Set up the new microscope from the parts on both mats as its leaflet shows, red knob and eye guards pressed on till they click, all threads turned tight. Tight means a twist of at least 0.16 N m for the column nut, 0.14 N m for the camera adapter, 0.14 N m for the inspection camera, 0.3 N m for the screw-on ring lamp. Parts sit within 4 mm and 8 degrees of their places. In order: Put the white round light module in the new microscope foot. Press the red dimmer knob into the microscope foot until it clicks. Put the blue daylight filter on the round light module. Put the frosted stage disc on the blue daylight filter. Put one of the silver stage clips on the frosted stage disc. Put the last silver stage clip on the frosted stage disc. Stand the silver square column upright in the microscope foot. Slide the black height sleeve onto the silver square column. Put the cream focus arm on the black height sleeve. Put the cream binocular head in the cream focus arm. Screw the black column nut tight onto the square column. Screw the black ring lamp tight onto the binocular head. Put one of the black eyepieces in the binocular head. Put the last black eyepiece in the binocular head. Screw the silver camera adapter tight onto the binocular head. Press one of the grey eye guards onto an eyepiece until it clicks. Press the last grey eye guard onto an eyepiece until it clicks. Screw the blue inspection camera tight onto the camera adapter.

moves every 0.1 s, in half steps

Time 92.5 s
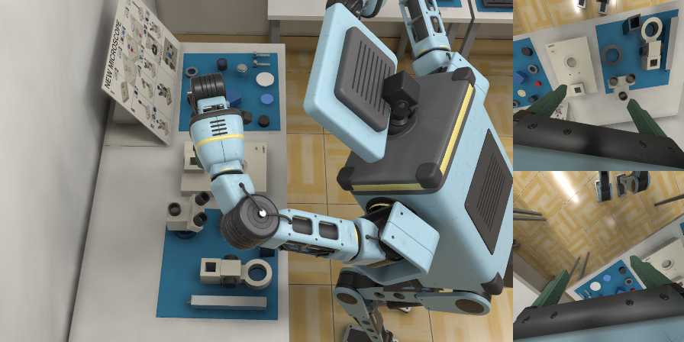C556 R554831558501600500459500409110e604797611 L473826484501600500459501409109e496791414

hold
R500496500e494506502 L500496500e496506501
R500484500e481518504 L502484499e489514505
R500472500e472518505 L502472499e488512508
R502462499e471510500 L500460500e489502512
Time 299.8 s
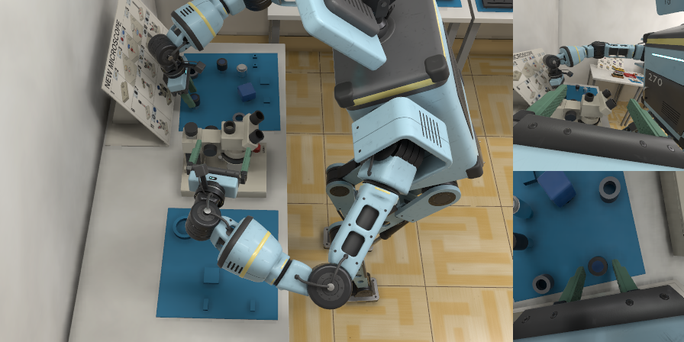C556 R452885572531595500498500400049e499807608 L481818480519508598598500481109e538827394

R507522500
R503512501
hold
hold
R500498500500500500460
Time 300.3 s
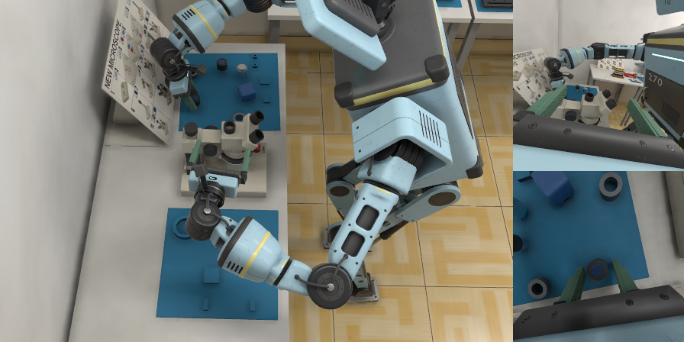C556 R453887573531595500498500400049e499809608 L481818480519508598598500481109e538827394

R500498500500500500460
R500500500500500500460
R500500500500500500490
R500500500500500500490
R500500500500500500490
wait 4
R500484500
R502464499
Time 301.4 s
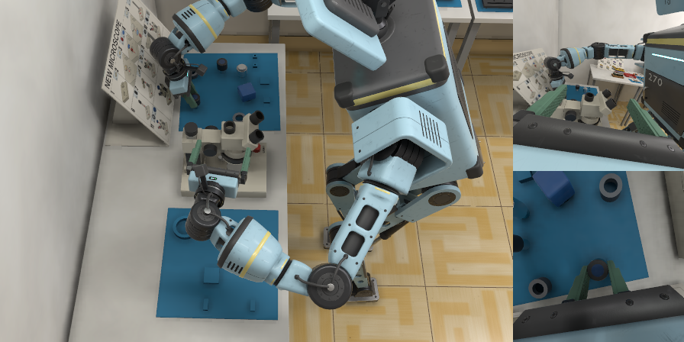C556 R453886573531595500498500400032e499808609 L481818480519508598598500481109e538827394

R505434494499500503500
R514412488e501442530
R523398480501500504500
R533396470500500507500
R542400459500500510500
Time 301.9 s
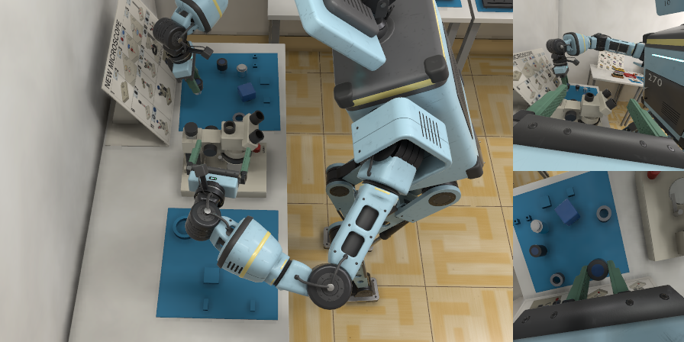C556 R458862568526596500498500400032e500793617 L481818480519508598598500481109e538827394

R551408451501500512500
R557416445500500514500
R562422441500500514500
R565428436500500514500e504448492
R568434432500500517500e502446482
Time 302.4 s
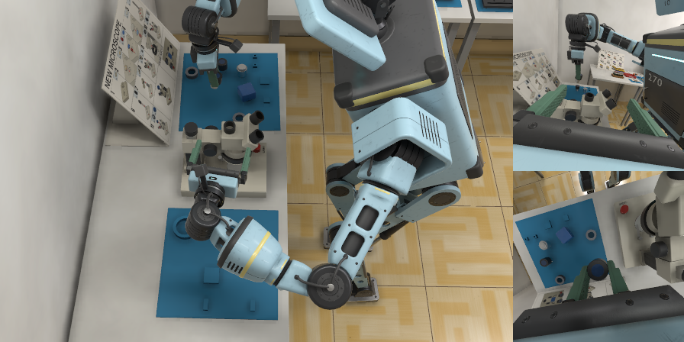C556 R473839552512599500498501400032e503779619 L481818480519508598598500481109e538827394

R568442429500500517500e501450473
R570446426498500518500e499448460
R572454424501500519500
R572458422500500522500
R572464417500500522500
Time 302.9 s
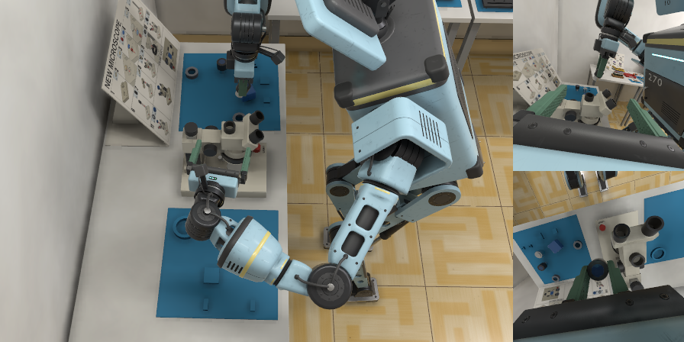C556 R492825531492600501498501400032e502764607 L481818480519508598598500481109e538827394

R572472417499500520500
R570484414500500522500
R561496412500500524500e517458389
R540518424499500520500e518472403
R516534441498500516500e510498426
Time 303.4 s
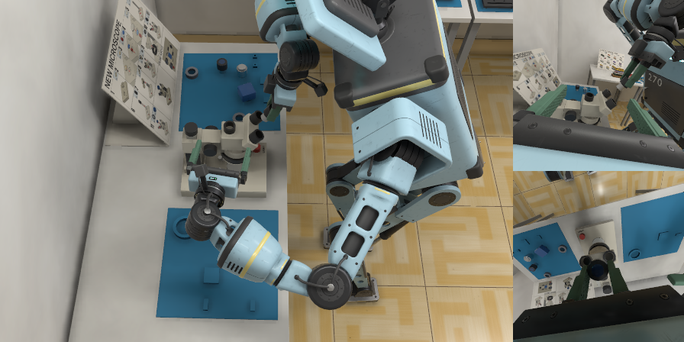C556 R508822508471596502497501400032e505753579 L481818480519508598598500481109e538827394

R495536467e500514457
R483530490499500503500
R487518499
hold
hold
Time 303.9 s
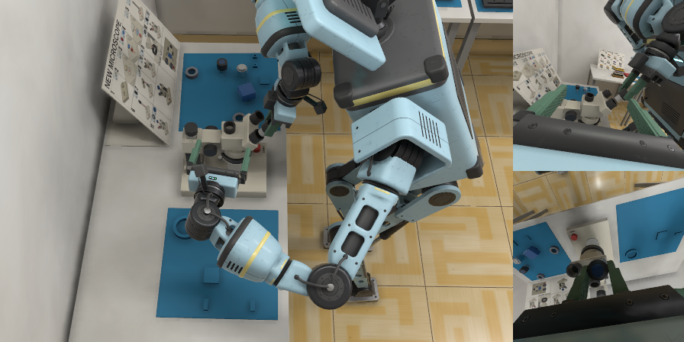C556 R506829503468595502497501400032e504756574 L481818480519508598598500481109e538827394

hold
hold
R496506501
R488510501
R487512499
R490512500
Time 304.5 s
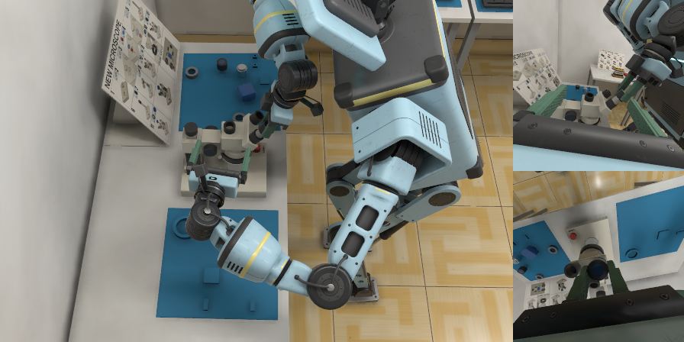C556 R504831503468595502497501400032e503757574 L481818480519508598598500481109e538827394

R496508501
hold
R500500500
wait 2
R494506499
R490514500
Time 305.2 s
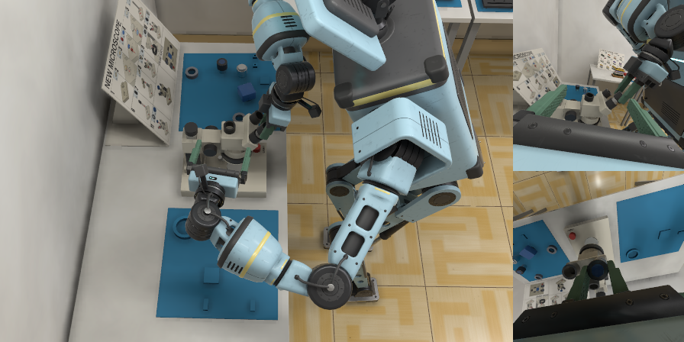C556 R503833503468595502497501400032e503758574 L481818480519508598598500481109e538827394

R490514500
R491512501
hold
R498502501
hold
hold
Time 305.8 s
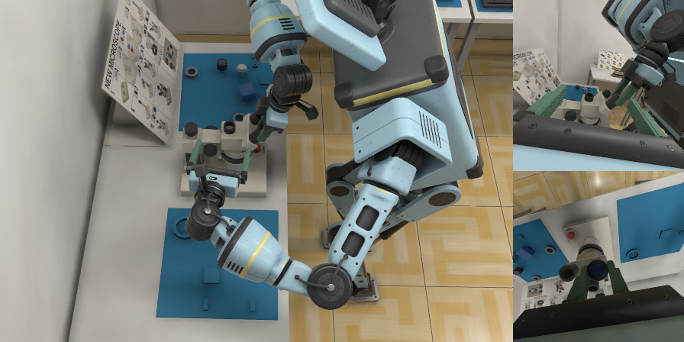C556 R502834503468595501498501400032e502760574 L481818480519508598598500481109e538827394

R498502501502500499512
hold
R497502499500500500500
R500500500
hold
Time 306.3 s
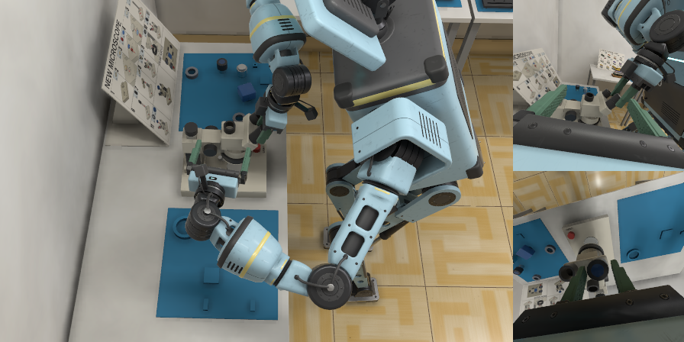C556 R502835503468595502498501400044e502760574 L481818480519508598598500481109e538827394

hold
hold
R509486499
R520472501
R532458512501500497500
R534452528501500494503
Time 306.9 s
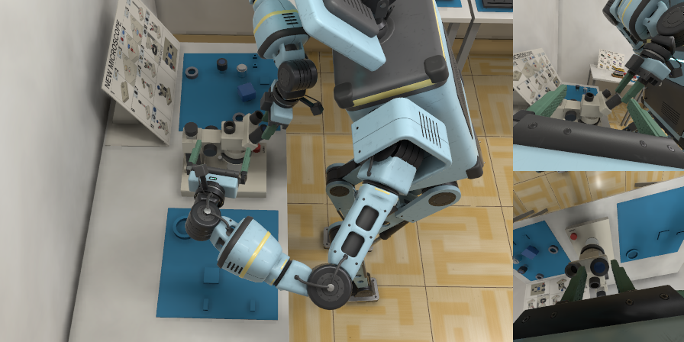C556 R506829504469595502498501400044e503757575 L481818480519508598598500481109e538827394

R514472563499500488500
R492498595499500484500e491508608
R475520609499500481500e492524624
R466532610501500480500
R461540609501500480500
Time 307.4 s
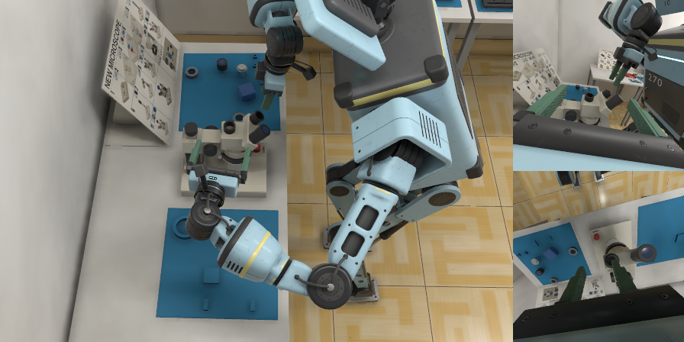C556 R504829529483598501498500400047e503761603 L481818480519508598598500481109e538827394

R457544607501500480500
R456548605502500482500e523550605
R454550604500500483500e531544592
R453550602500500483500
R454552599500500483500
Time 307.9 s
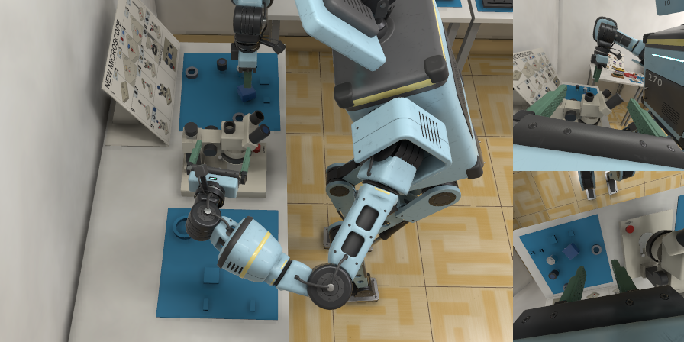C556 R492843558501600500498500400047e510775632 L481818480519508598598500481109e538827394

R453552598500500483500
R451554599502500484500
R451556599502500484500e523532533
R452558596502500484500e515530521
R453560595502500484500e509530513
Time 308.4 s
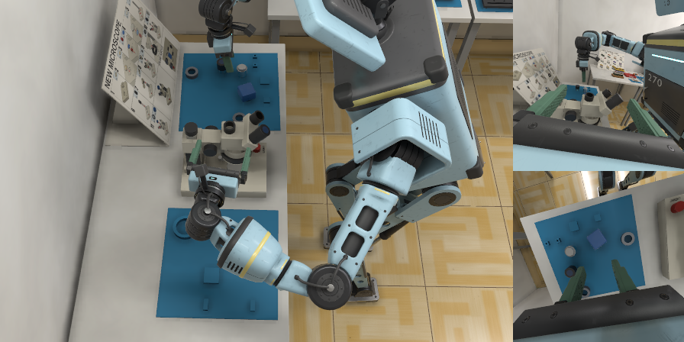C556 R480858586518598500498500400047e517786644 L481818480519508598598500481109e538828394

R453560595500500483500e503528505
R456560588500500486500
R462560576501500487500
R476548553502500492500
R488534528
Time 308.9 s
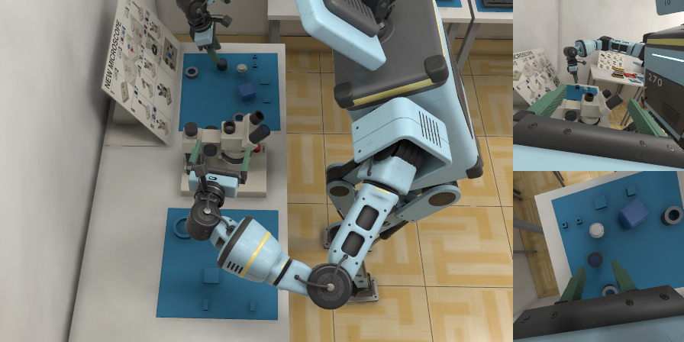C556 R470874608531595499498500400047e516795643 L481818480519508598598500481109e538827394

R497516509
hold
R499500498500500500500
R499500498
hold
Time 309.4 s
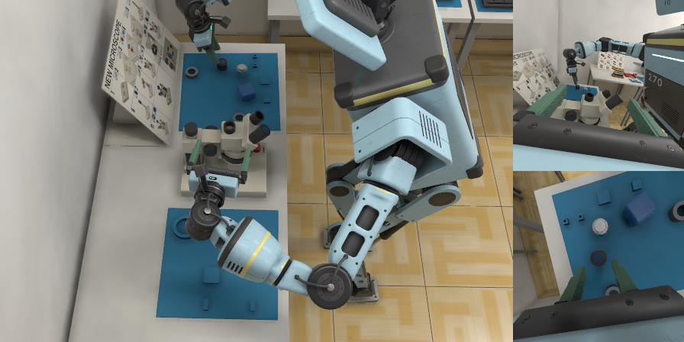C556 R470876609531595500498500400047e516796642 L481818480519508598598500481109e538827394

hold
R504510499
R508524497502500499500
R513538498
R515544497
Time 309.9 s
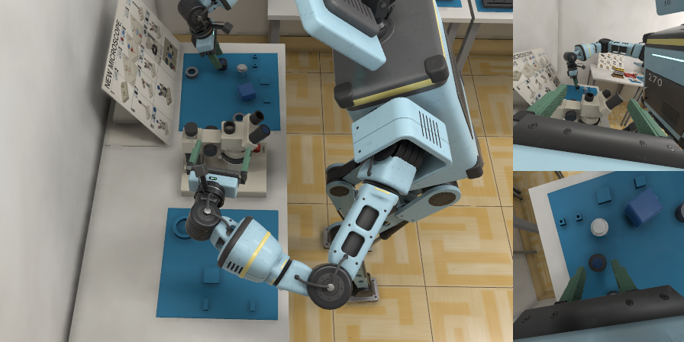C556 R472883609532595500498501400047e516799642 L481818480519508598598500481109e538827394

R514536500
R507524500
R503512501
hold
hold
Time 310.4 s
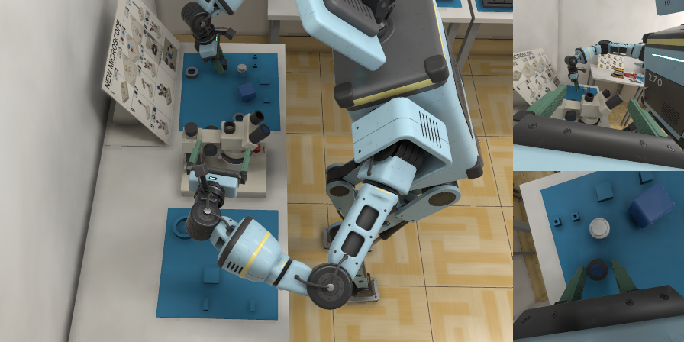C556 R473887609532595500498501400047e516801642 L481818480519508598598500481109e538827394

R500500500500500500460
R500500500500500500460
R500500500500500500461
hold
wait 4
R502484499
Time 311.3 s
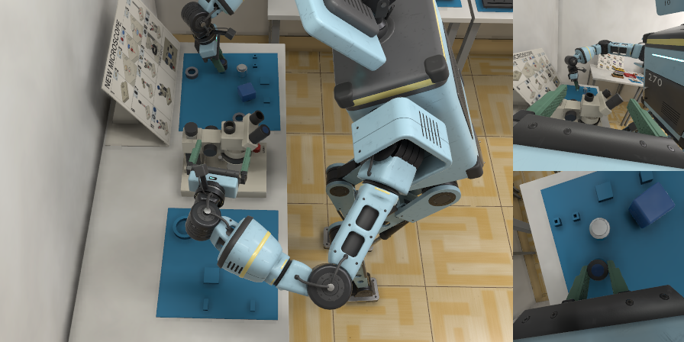C556 R473887609532595500498501400033e516801642 L481818480519508598598500481109e538827394

R504464492499500503500
R514444471500500507500e510464515
R526428449500500510500
R536422432499500513500
R541424421500500514500
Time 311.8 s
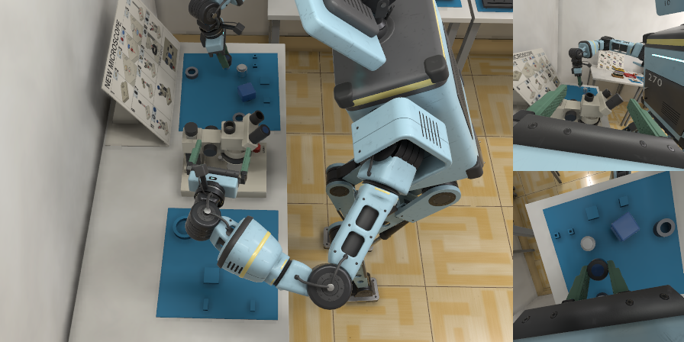C556 R478871598524597500498501400033e520792646 L481818480519508598598500481109e538827394

R545428416500500514500
R544432412500500517500e492462488
R543436410500500517500e485462481
R545436409500500517500e478462471
R546438408500500517500e471460457
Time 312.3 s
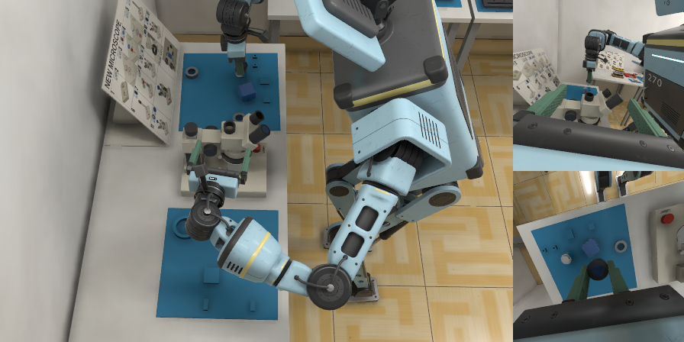C556 R490852574507600501498501400033e517782642 L481818480519508598598499481109e538828394

R543438407500500517500e467456448
R545442406500500517500e464452433
R542444406501500519500e464448425
R542446406499500520500e468446410
R542446401499500520500e472444398
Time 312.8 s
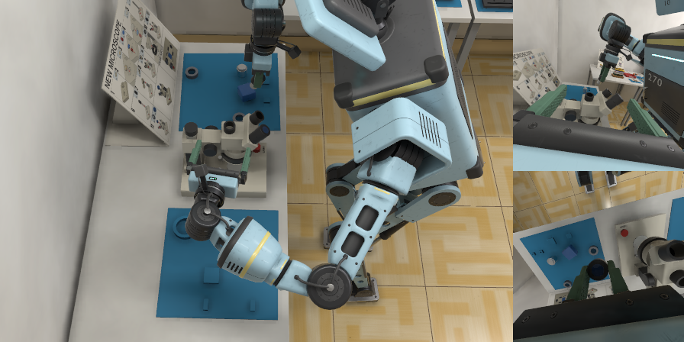C556 R501836548488599502498502400033e507768622 L481818480519508598598500481109e538827394

R542450399499500520500e478444386
R538456399501500519500e488446380
R526470407500500517500e499456385
R514486421498500516500
R500504450498500511500
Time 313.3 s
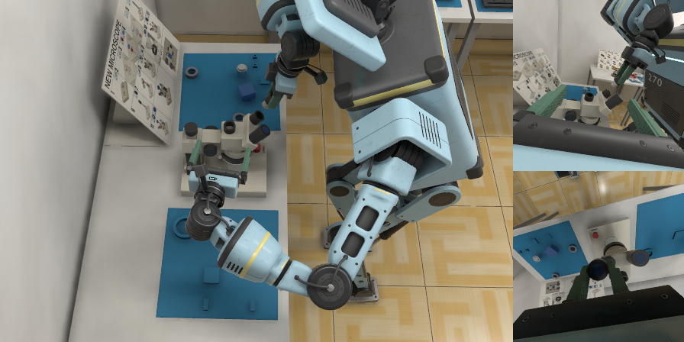C556 R509826521471596503497502400033e504755592 L481818480519508598598500481109e538827394

R488516479499500506500
R488514493
hold
hold
hold
hold
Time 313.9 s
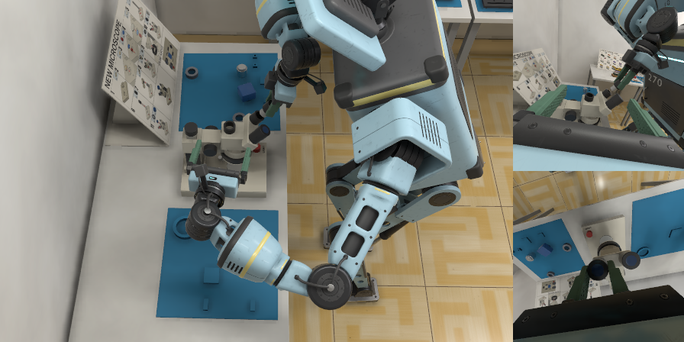C556 R507828518468595502497502400033e503756588 L481818480519508598598500481109e538827394

R492506503
R488514503498498501500
R488516503
R489512502
R493506500
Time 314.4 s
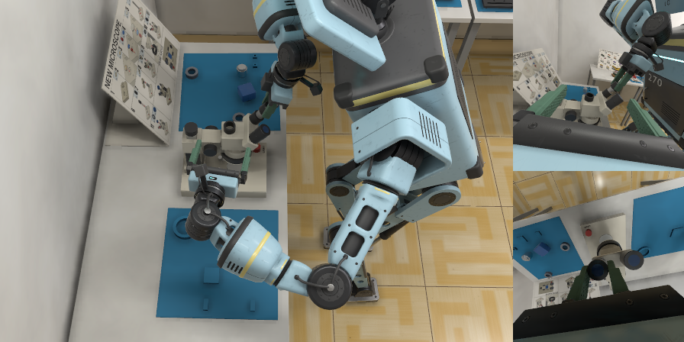C556 R505831519468595501498501400033e502758590 L481818480519508598598500481109e538827394

hold
hold
hold
R496506501
R489514502
R488514501
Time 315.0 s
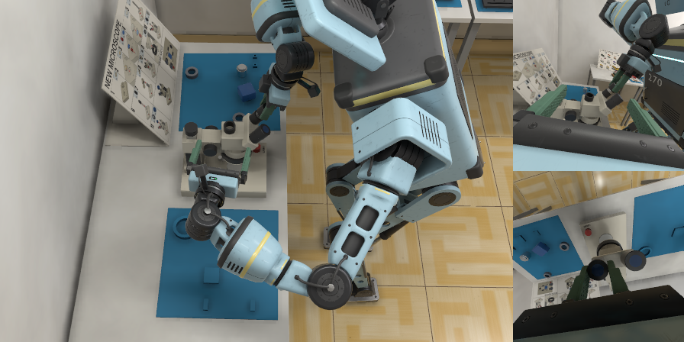C556 R503833519468595501498501400033e501760590 L481818480519508598598500481109e538827394

R491512501
hold
R498502501
hold
hold
R498502501500500500511
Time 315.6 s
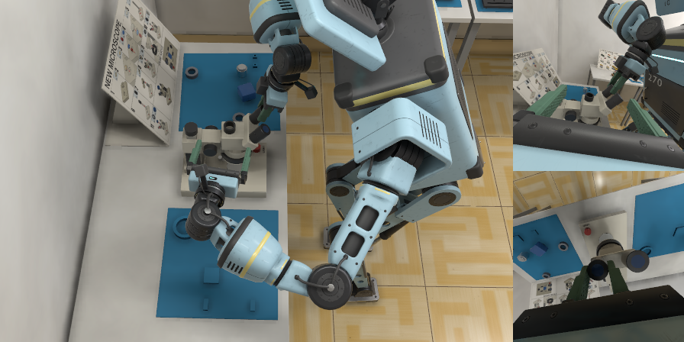C556 R502834519468595501498501400033e501761590 L481818480519508598598500481109e538827394

hold
hold
hold
hold
hold
R509486499
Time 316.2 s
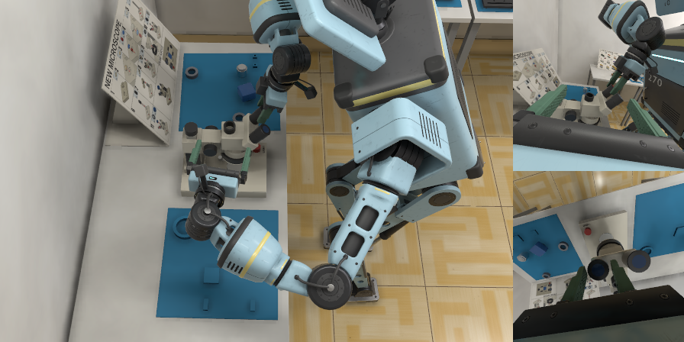C556 R502834519468595501498501400044e501761590 L481818480519508598598500481109e538827394

R520474501
R531462510501498497500
R535456522501494497504
R524472554501484494500
R509498584500474490500e511512609
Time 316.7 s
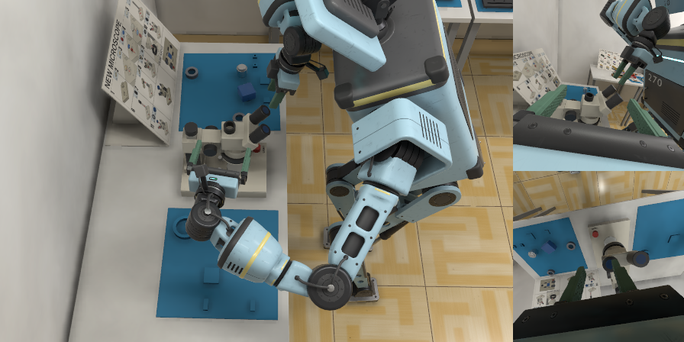C556 R509826528471596499507501400048e504757597 L481818480519508598598500481109e538827394

R492520602501470487500e517534631
R483534606502470489500e525550636
R476544603504470488500e535558629
R472548601505470489500e545562619
R471552600505470489500e553562607
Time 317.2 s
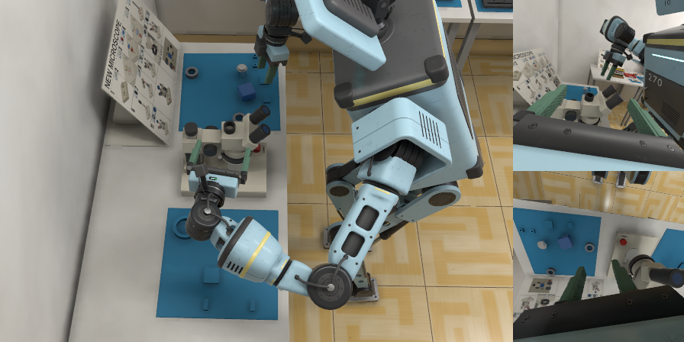C556 R504837556483598494536500407048e513770633 L481818480519508598598500481109e538827394

R470554598505470489500e560550592
R469556596506472491500
R469558596507472493500
R468562595507472493500
R465566591507472493500
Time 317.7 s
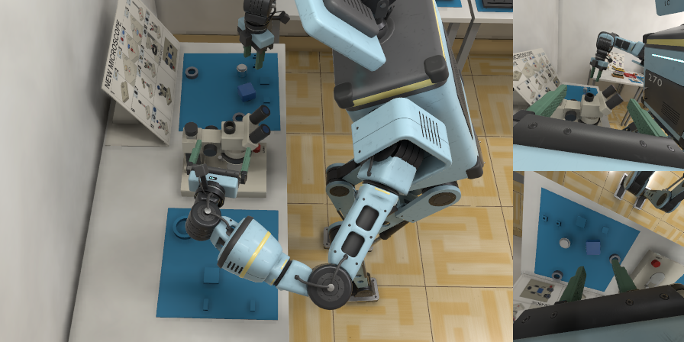C556 R495855586495600496562500421048e532786656 L481818480519508598598500481109e538827394

R466570589507474493500
R470568581508476494500e524522518
R481550557505484497500e513508508
R489528530502492499500e508506504 Le500494500
R492520517503494501500
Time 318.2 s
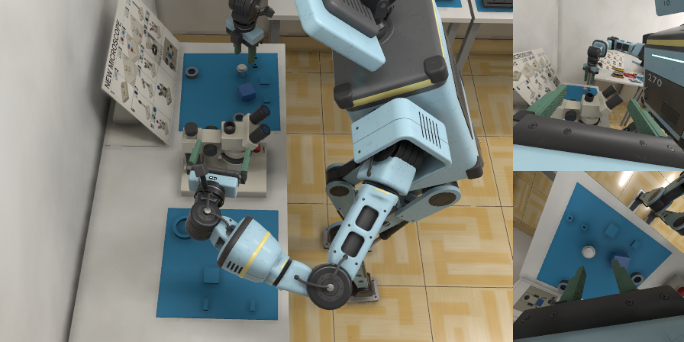C556 R491867599499600499572500430048e536790659 L481817480519508598598500481109e538827394

R493520514503494501500
R494522516502496499500
R492520513502496499500e492486496
R495522513502494499500e480452485
R495524513e471434476
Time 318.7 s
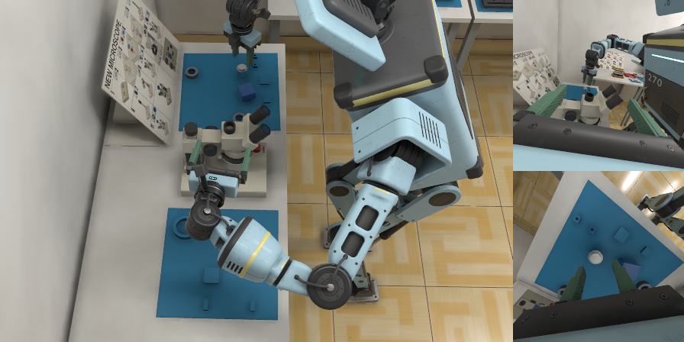C556 R489873603500600500575500434048e534786657 L481818480519508598598500481109e538827394

R493528512e469436468 Le500496500
R497520507e475462474
R501508504e489488488
hold
hold
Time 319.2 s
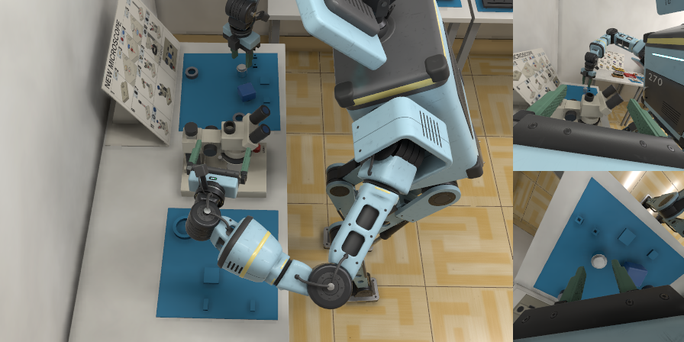C556 R489877605500600500575500434048e529777652 L481818480519508598598500481109e538826394

hold
hold
R499512498e501514504
R501526497500498500500e496532505
R501540497e496548505 Le502502499
R499548498e495552503
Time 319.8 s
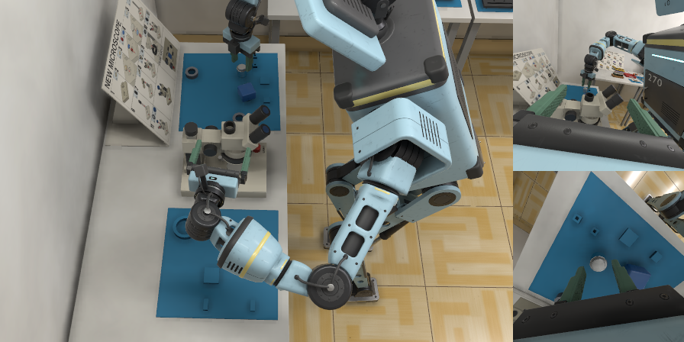C556 R489882604500600501576500435048e529783653 L481818480519508598598500481109e538827394

R500542500e496540501
R500526500e502528503
Re500510500
R501506502
hold
